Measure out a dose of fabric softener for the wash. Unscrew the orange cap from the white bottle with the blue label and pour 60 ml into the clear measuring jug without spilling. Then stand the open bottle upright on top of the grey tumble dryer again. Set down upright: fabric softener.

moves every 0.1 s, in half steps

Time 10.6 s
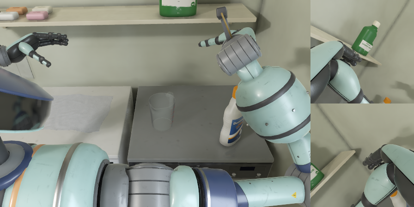C536 R547564406465536586592495540096t515488623i521606624m504606625r487607622e582612319 L423577423596524487480531407096t515512623i521394624m504394625r487393622e349646372

R502500493 L501500496
R503504497500502500500t500503501i500497501m500496500r500496500
R506512500500504500500t500505501i500495501m500495500r500495500
R512528504500510500500m500495500r500495500
R518542509501516502500t500505500i500496500m500495500r500496500
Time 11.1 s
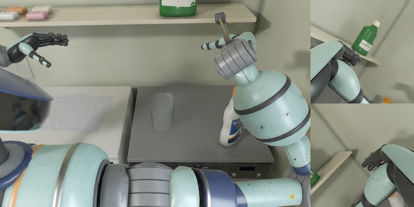C536 R549568407469536588594495535093t515493624i521600625m504601625r488601622e581614319 L423577423596524487480531407096t515512623i521394624m504394625r487393622e349646372

R525560517499522503500t500506501i500497501m500498500
R531576523499528503500t500514502i500492501m500496500
R536588525498532501500t500499500i500499500m500499500
R537596527498534501500t500496499i500502499
R536596525499536503500e497514503
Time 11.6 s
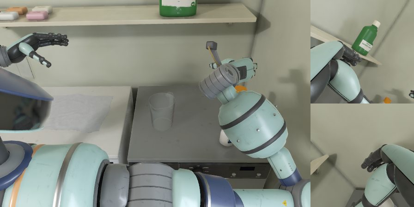C536 R558590415493537593600497509086t515497625i521598626m504598625r488599622e579624319 L423577423596524487480531407096t515512623i521394624m504394625r487393622e349646372

R531598521499536503500e495512515
R525600517499536503500e488520527
R517602513501536502500e477540542
R510604509501536502500e465560550
R505606507499534503500e455574552
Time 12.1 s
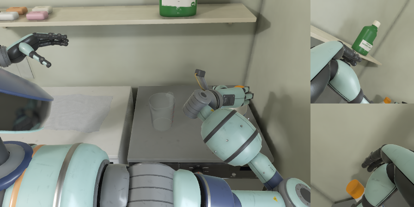C536 R564616420522538590597499476088t515496624i521599625m504598625r488599622e576631322 L423577423596525487480531407096t515512623i521394624m504394625r487393622e349646372

R502608506497534503500e437594551
R502610506499536503500e415616549
R502606506499536503500e398622542
R502604506499534503500e389612534
R504590505498530501500e394592529 L499496496
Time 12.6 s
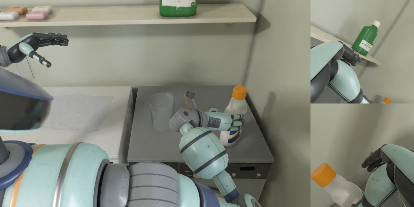C536 R566645422548540578585500448088t515496624i521599625m504598625r488599622e557657329 L423577423596525487480531407096t515512623i521394624m504394625r487393622e349646372

R503574503500524500500e401572526
R503550501500518500500e423548523
R501532497500512500500e446528521
R501516497500506500500e469514519
hold
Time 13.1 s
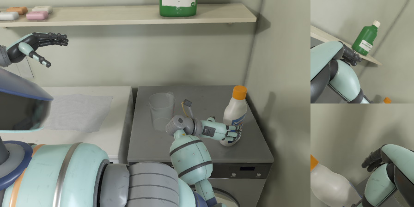C536 R566655423556541572579500438088t515496624i521599625m504598625r488599622e541669330 L423577423596524487480531407096t515512623i521394624m504394625r487393622e349646372

hold
hold
hold
hold
R501498496
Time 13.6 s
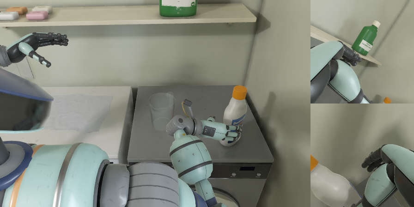C536 R567655423556541572579500438088t515496624i521599625m504598625r488599622e541669330 L423577423596524487480531407096t515512623i521394624m504394625r487393622e349646372

R500498494
hold
R501498496
hold
hold
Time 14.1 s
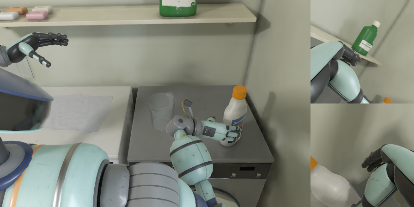C536 R567655422556541572579500438088t515496624i521599625m504598625r488599622e541669330 L423577423596524487480531407096t515512623i521394624m504394625r487393622e349646372

R508500506
R516502516e476502529
R526504531e460508537
R534510543e451506547
R542516553e466494554
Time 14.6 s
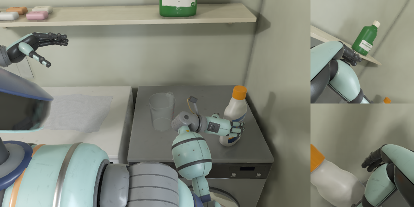C536 R573657430556541572579500438088t515496624i521599625m504598625r488599622e535670334 L423577423596524487480531407096t515512623i521394624m504394625r487393622e349646372

R543522555t500503500i500498500m500498500r500499500e485484554
R541524551t500506500i500495500m500495500r500495500e496478554
R539524544i500495500m500495500
R532518536t500505500m500498500r500496500
R522514526t500513501i500492501m500496500r500493500
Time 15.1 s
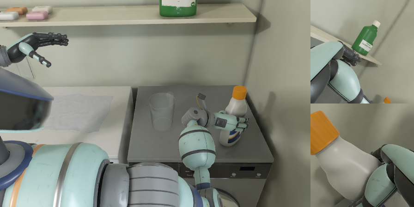C536 R583663443556541572579500438076t515503624i521593625m504593625r488594622e534667343 L423577423596524487480531407096t515512623i521394624m504394625r487393622e349646372

R514508516t500501500i500497500m500497500r500498500
R510506509i500496500m500495500r500496500
Ri500502500m500495500r500495500
R502500499i500502500m500495500
Rm500495500r500495500
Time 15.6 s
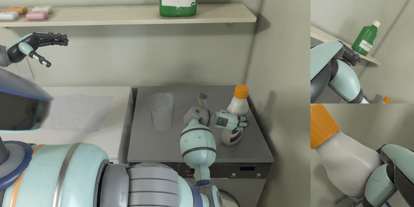C536 R584664445556541572579500438071t515503624i521591626m504587625r488586622e534666345 L423577423596524487480531407096t515512623i521394624m504394625r487393622e349646372

Rt500508500i500497500m500498500r500498500
Rt501522499i500489500m500495499
Rt502532497i499482500m500492499
Rt501526496i499483499m500489498
Rt502528494i499477497m500483497r500498500
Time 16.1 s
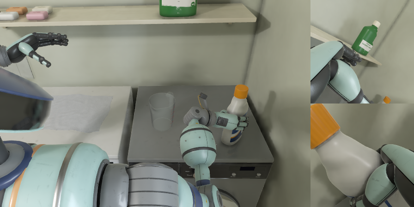C536 R584664445556541572579500438056t515515625i521586626m504585625r488585622e534666345 L423577423596524487480531407096t515512623i521394624m504394625r487393622e349646372

Rr500495500
Rt502528493i500478497
R499498496t502529493r500495499 Lt500499501i500501501m500502500r500502500
R496494495500496500500 Lt500495501i500505501m500505500r500505500
R494488494500492500500 Lt500492501i500508501m500508500r500508500
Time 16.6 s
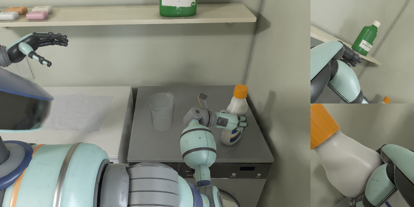C536 R584664445555541573580499440056t515514624i521585625m504583625r487582621e535666344 L423577423596524487480531407096t515508624i521398625m504397625r488397622e349646372

R487478492503486501500 Lt500490501i500509501m500510500r500510500
R481470488503480501500 Li500510500m500511500r500510500
R469464483500472500500 Lt500495500i500504500m500505500r500505500
R459464478500466500500e523502469 Lt500496500i500504500m500505500r500505500
R447470476500464500500e523502462 Lt500499500i500499500m500501500
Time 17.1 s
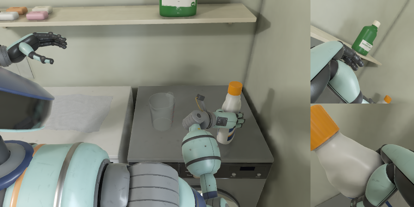C536 R576658443537541584592500460056t514513624i521584625m504583625r487582621e539668335 L423577423596524487480531407074t515498624i521409626m504409625r488409622e349646372

R445478475500462500500e522502460 Lt500492501i500505500m500503500
R441486476500462500500e518500462 Lt500499500i500501500m500501500
R439492477500462500500e520498461 Lt500496500i500501500m500502500
R440494479500462500500e522494465 Lt500487499i500506500m500505499
R441496478500462500500e523492469 Lt500501500i500500499m500501500
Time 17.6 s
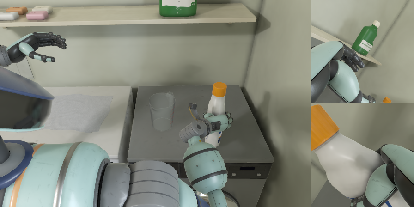C536 R559657439506541591600500493056t514513624i521584625m503583625r487582621e546668320 L423577423596524487480531407059t515488625i521414626m504414625r488410622e349646372

R441494476500460500500e526490470 Li500498500m500498501
R439496477501460502500e527484474 Lm500497501
R440496479500460500500e528480477 L502500495503502503500i500499500
R440496479500462500500e530476483 L506504494507506508500
R441496478500462500500e530474489 L514510493513512512500
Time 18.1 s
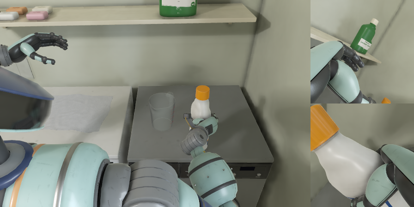C536 R542657434474541588596500528056t514513624i520584625m503583625r487582621e554663309 L424578423595529485476533409070t515496625i521411625m504411626r488410622e349645372

R440496479500460500500e532472493 L521516493517518517500
R440496481500462500500e532468500 L526518491518520521500
R440498481500462500500e534464507 L526520491521522522500
R440496481500460500500t504531493i500481497r500496500e536462513 L528518488521522524500
R442498480500460500500e534462518 L528520488521522522500
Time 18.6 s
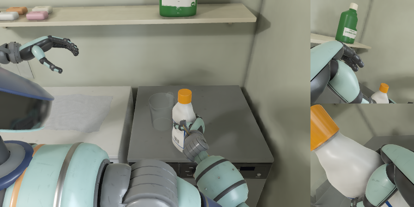C536 R524657430445541573580500560056t514513624i520584625m503583625r487582621e563655303 L431585421583550475452541422070t515496625i521411625m504411626r488410622e352640377

R440496481500462500500e533458527 L528518488521522522500
R438496481500462500500 L528520490521522522500
R439496483500460500500 L528520488521520524500
R439496483500460500500 L526520489521520522500
R438496481500460500500 L528520488521522522500
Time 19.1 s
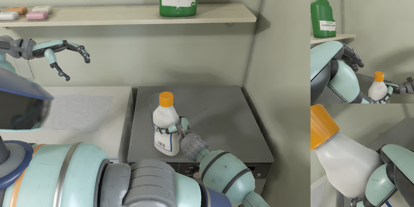C536 R507658426423540550554500584056t514513624i520584625m503583625r487582621e571643307 L438592420565570471430541441070t515496625i521411625m504411626r488410622e356634382

R440496481500462500500 L530520489521522522500
R441496483500462500500 L530520488521520524500
R438496481499460498500 L530520488521520524500
R441496483499462498500 L528520488521520522500
R441496483500464500500e501460576 L526518489520520521500
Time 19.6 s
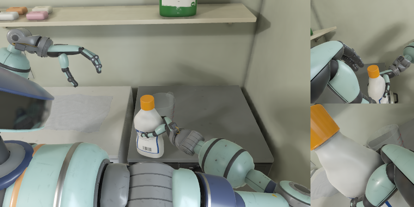C536 R490658422411540520522500597056t514513624i520584625m503583625r487582621e577631319 L445598418543587475413533463070t515496625i521411625m504411626r488410622e362627387

R450496484500470500500e497470569 L521514488517518517500
R459494487502476499500e494474561 L516510490511512513500
R466494488501482497500e493476558 L514510491510510511500
R465490491501484497500e488482557 L514506493510510509500
R465494491499482498500e484500550 L516508492510510511500
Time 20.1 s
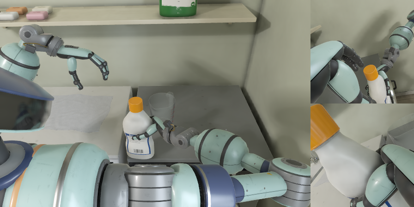C536 R481658420409541503503500600056t514513624i520584625m503583625r487582621e577623330 L449602417530593480406525477070t515496625i521411625m504411626r488410622e366622389

R459494491499478498500 L520510491513512514500
R451494487502472499500 L524512490516514516500
R445494488502468499500 L528514490517518517500e527470512
R440494485500466500500 L531516491518520521500e524456513
R443492488500468500500 L533516491521520522500e519448512
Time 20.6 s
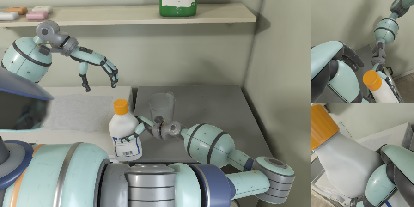C536 R467658416411541478476500597056t514513624i520584625m503583625r487582621e571631338 L455607417511599491401510494070t515496625i521411625m504411626r488410622e372615392

R452494489502472499500 L533514491520520521500e523448511
R467494490502482499500 L525510491514516516500e522462507
R478494493500488500500 L516506492510510509500
R489496493 L508502493506504504500
hold
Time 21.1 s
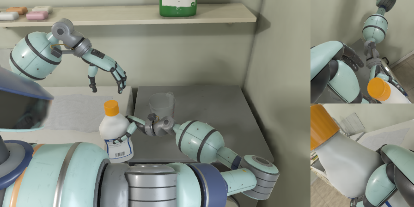C536 R461658415415540467464500593056t514513624i520584625m503583625r487582621e565636344 L459609417500600500400500505070t515496625i521411625m504411626r488410622e375606394

R499494496501500497500
hold
hold
hold
L500498494
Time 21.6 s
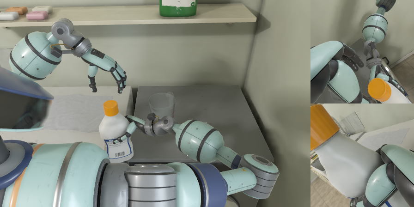C536 R461658415415541467464500593056t514513624i520584625m503583625r487582621e565636345 L459609417500600500400500505070t515496625i521411625m504411626r488410622e375606394

L499496492
L499496490
hold
hold
hold
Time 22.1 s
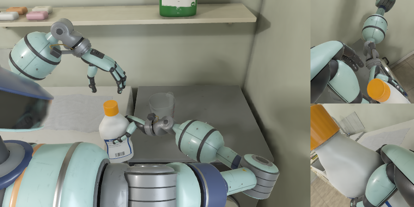C536 R461658415415541467464500593056t514513624i520584625m503583625r487582621e565636345 L459609416500600500400500505070t515496625i521411625m504411626r488410622e375606394

L501502496500506500500
L501506496500512500500
R499496498501500502500 L502514493500520500500e509500501
L502518493500528500500e503490501
R497496497503500501500 L502522495500532500500
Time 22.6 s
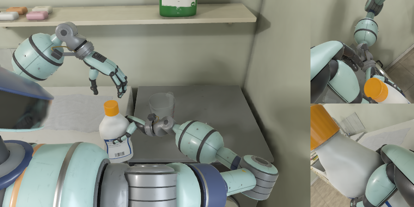C536 R460658415414540467464500593056t514513624i520584625m503583625r487582621e565636345 L459612416500600500402500521070t515496625i521411625m504411626r488410622e375606394

R497494497503500501500 L502524495500534500500
R497494497501500502500 L504528492500536500500
L502528493500534500500i500502500m500502499r500502500e523508500
L502532493500528500500t500497499i500503500m500503499r500503500e517504500
L501534496502520499500t500493500i500505500
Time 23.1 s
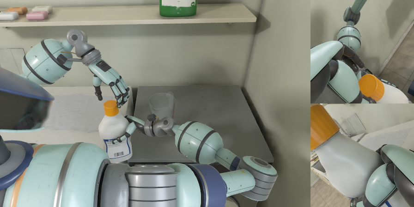C536 R460658415414539467464499593056t514513624i520584625m503583625r487582621e564637345 L460621415500600500412500548066t515494624i521413625m504413625r488412622e378608394

L499536496502514499500t500501500i500501500m500501500
L498538494500510500500t499500500i500501500m500502500r500502500
R501496496 L500528494t500497499i500504500m500505500r500505500
L501516496500502500500t500496499i500505500r500505500
Lt500495500i500505500m500505500r500505500
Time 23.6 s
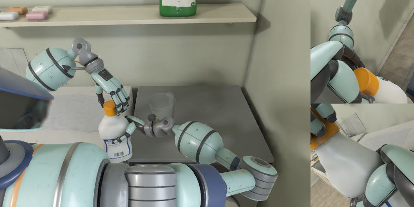C536 R460658415414539467464499593056t514513624i520584625m503583625r487582621e564637344 L460628415500600500416500554056t515489624i521419625m504418625r488418622e379612393

Lt500495500i500505500m500505500r500505500
Lt500495500i500505500r500505500
Lt500496500i500505500m500504500r500505500
Lt500501500i500505500m500504500r500505500
Li500505500m500504500r500505500
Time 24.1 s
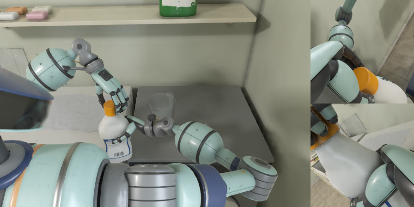C536 R460658415414539467464499593056t514513624i520584625m503583625r487582621e564637344 L460628415500600500416500554047t515487624i521425625m504425625r488426622e379613393

Li500499500m500504500r500505500
Lm500504500r500505500
Lt500498500i500501500m500499500
Lt501485499i500509499m500503499
R501494496502502499500 L499498496500496500500t502473495i500516497m500507498
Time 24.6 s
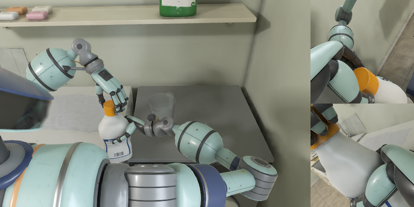C536 R460658415414539467464499593056t514513624i520584625m503583625r487582621e564637344 L460628415500600500416500554044t515485624i521427625m504426625r488431622e379613393

R501496496502508499500 L499498496500488500500t502467492i499519495m500510497
R501496496500514500500 L500498494500476500500
R500496494500518500500 L500498494502466499500t504468492i499521495m500513497r500502500
R500496494502520499500 L499498496502462499500t508468492
R498494494502520499500 L499498496500464500500t512467491m500514496
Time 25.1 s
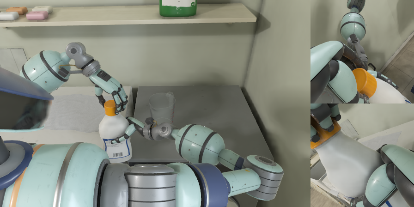C536 R460659415410538478476499597055t515513624i520584625m503583625r487582622e567634343 L460628415500600500405500532040t505483623i523429625m504426626r488433622e374614392

R498496494501520497500e502482512 L499498498500464500500t516467492i497518495
R497496492502520499500 L499498498501464502500t520467492m500514496r500501500
R498494488503520501500 L499496498501464502500t523467491r500505498
R500494489504520501500 L499496498502464499500t524466491
R502494495504522499500e485552480 L499498498502464499500
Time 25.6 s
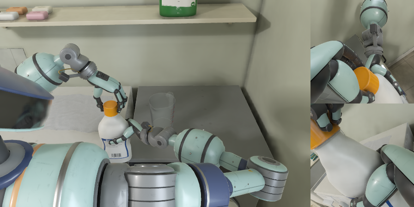C536 R459659415408539491490499600055t513513624i520584625m503583625r487582622e569633341 L460628416500600500400500503041t521483624i522427626m503428625r488437620e369615392

R502494499504522499500 L500500494500464500500t508467491i498521494m501511497r500501500
R501494497502522499500 L500498494500462500500t499468491i499523494m501509497
R499492496500528500500 L499498496500450500500
R499492496501536502500 L498498494501438502500t497468491r500499501
R498492494503540501500 L500498494501430502500
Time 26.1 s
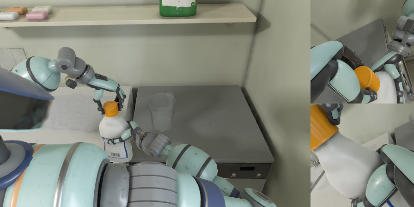C536 R460659416409539515515499599055t513513624i520584625m503583625r487582622e562651329 L460628416500600500408500460041t521483624i522426626m503428625r488437621e366614391

R500492494502542499500 L500498494500428500500
R501490496502540499500 L500500494500428500500t499468491r500498500
R499492496502540499500 L501500496498428501500
R497490497502540499500t506531493i500482498 L501500496498428501500e539486508
R496490495503540501500 L500502494499428503500t500468491m502511497r500503499e535470509
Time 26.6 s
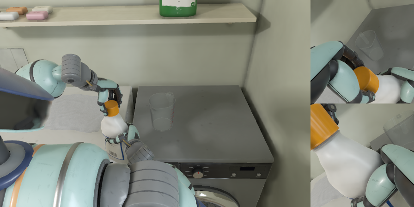C536 R460659417420539546550499587055t513513624i520584625m503583625r487582622e541672316 L460628416501600500451501413041t518483624i522426626m503427625r488435621e371610393

R498490494503538501500e405546489 L499502492499428503500e533442510
R497490492502538499500e404540493 L499502492499428503500e535424509
R498490494502540499500e402534498 L500504494499428503500r500499501e542420504
R496490495500540500500t507532493e403526502 L500504494498428501500e549420500
R496492495500538500500e424516518 L500506494496428501500e551426495
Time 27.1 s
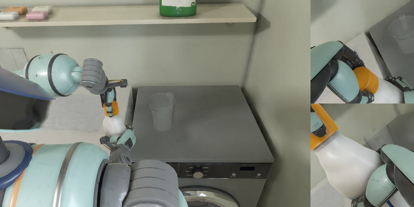C536 R461659417441539571577499564055t512513624i520584625m503583625r487582622e517682309 L460627416501600501514501401041t516483624i522427626m504427625r488436621e381591394

R496490495502538499500e447508537 L500504494496428501500m501512496r500498500e557430488
R498490494502538499500e463502553 L500506494496428501500e561438485
R496490495502538499500e467498564 L502506493498428501500e561442481
R496490495502540499500t505532493m501488498r501495500e467494569 L500506494498428501500r500503499e562462483
R496490495501538497500e453496561 L500504494498428501500
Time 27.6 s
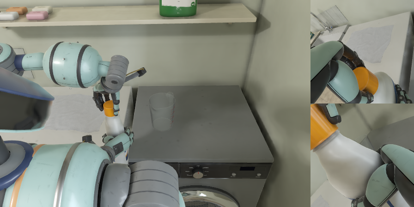C536 R461660417469538587594499534056t512513624i520584625m503583626r487582622e507683317 L460627416500600501570501429041t514483624i522427626m504427625r488436620e396573390

R497490497499536498500e443496543 L500504494497434499500e552508492
R497492497499532498500e439496532 L502506493497440499500t505468491r500499501e547500490
R496490495499526498500 L502504493497452499500e538492489
R498492494499518498500 L502506493498466501500e530496489
L502502493497482499500t506468491r500498500
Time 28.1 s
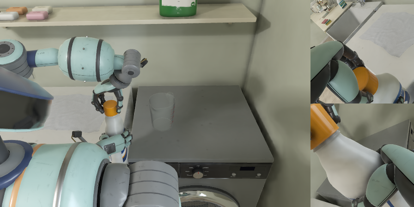C536 R462660417490539592599499512056t512513624i520584625m503583626r487582622e494683322 L460627416499600501594501465041t514483624i522427626m504427625r488436621e406570387

L502498493
R499492496501502497500 L502496493
R498494494 L502494493r500502499
hold
hold
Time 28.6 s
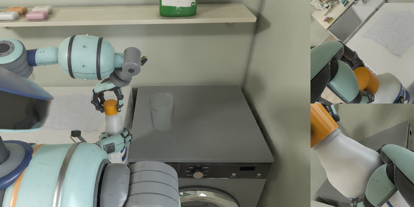C536 R462659417491538592599499511056t513513624i520584625m503583626r487582622e493683322 L460626416500600500594500466041t516483624i522427626m504427625r488436620e406569386

hold
L500500494500500500500
hold
Lt502475495i498517496m501509498r500501500
L501498496t501491499i499506499m500503499r500501500
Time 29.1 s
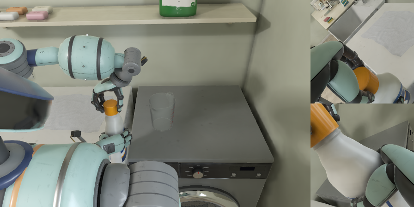C536 R462659417491538592599499511056t514513624i520584625m503583626r487582622e493683322 L460626415500600500594500466042t516484624i522427626m504427625r488437620e406569386

Lt500501500i500499500m500499500r500499500
hold
Rt502532493 Li500499500m500499500r500498500
Lt501500500r500498500
Lt500503500i500498500m500497500r500496500
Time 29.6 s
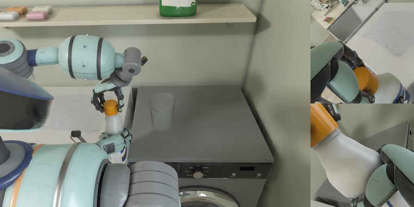C536 R462659417491538592599498511056t513513624i520584625m503583626r487582622e493683322 L460626416500600500594500466046t516485624i522424626m503424625r488435620e406569386

Lt500505500i500494500m501493500r500490501
Lt499506499i499490499m501489499r500484501
Lt499507500i499490500m501489500r500483501
Li499494500m500494500r500487500
Lm500499500r500493500
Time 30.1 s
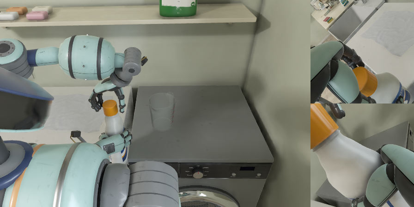C536 R462659417491538592599498511055t512513624i520584625m503583626r487582622e493683322 L460626416500600500594500466067t515494624i521413626m504412625r487414621e406569386

L500500494500502500500
R501494496498500501500 L500506494500516500500t500499500
L498512494500532500500e487502505
L498508494500548500500
L499502496500562500500
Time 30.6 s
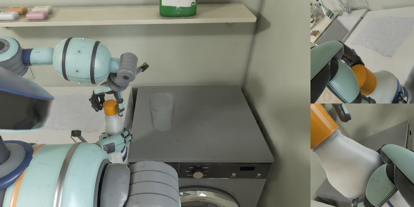C536 R462659417491539592599499511055t512513624i520584625m503583626r487582622e493683322 L460628416500600500582500442067t515494624i521412626m504412625r487412621e403567386

L501498496499584498500
L499498496499602498500
L498496494500610500500e402518517
L498496494500612500500
R499496496 L498498494499612498500
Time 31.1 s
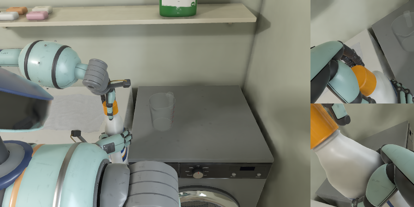C536 R462659417491539592599499511055t512513624i520584625m503583626r487582622e493683322 L460628415499600500502500400067t515494624i521412626m504412625r487412621e382568389

L499498496499612498500
L501498496499602498500
L501498496499596498500e428546500
L501498496497588499500
L499498498497580499500
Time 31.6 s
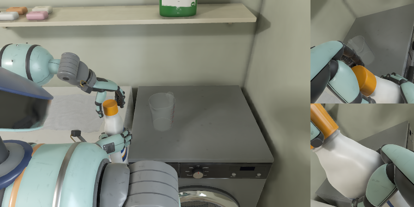C536 R462659417491539592599499511055t512513624i520584625m503583626r487582622e493683322 L460628415499600500424500435067t515494624i521412626m504412625r488412621e361576389

L499498498499576498500
L501498496499574498500
L501496496499574498500e513566514
L501496496500576500500e530590519
L501498496500574500500e543592519
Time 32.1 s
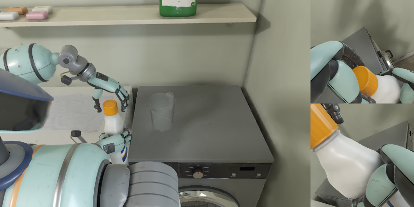C536 R462659417491539592599499511055t512513624i520584625m503583626r487582622e493683322 L460628415500600500400500497067t515494624i521412626m504412625r488412621e359590391

L501500496500570500500
L500500494500554500500
L500498494500528500500
hold
hold
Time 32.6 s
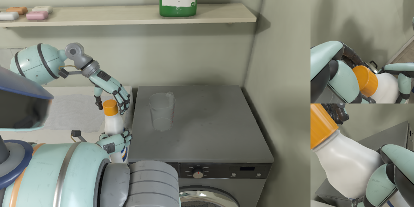C536 R462659417491539592599499511055t512513624i520584625m503583626r487582622e493682322 L460628415500600499404500528067t515494624i521412626m504412625r487412621e366598393

Lt500497500i500502500m500503500r500504500
Rt505532493 Lt500495500i500503500m500505500r500505500
Li500503500m500505500r500505500
Lt500496500i500504500m500505500r500505500
Lt500496500i500504500m500505500r500505500
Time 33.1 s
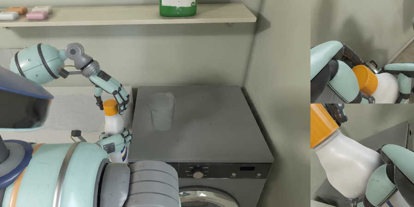C536 R462659417491539592599499511056t513513624i520584625m503583626r487582622e493682322 L460628415500600500404500527056t515488624i521417626m504419625r488419621e366598393

Lt500496500i500504500m500505500r500505500
Lt500496500i500504500m500505500r500505500
Lt500496500i500505500m500505500r500505500
Lt500496500i500505500m500505500r500505500
Lt500501500i500506500m500505500r500505500
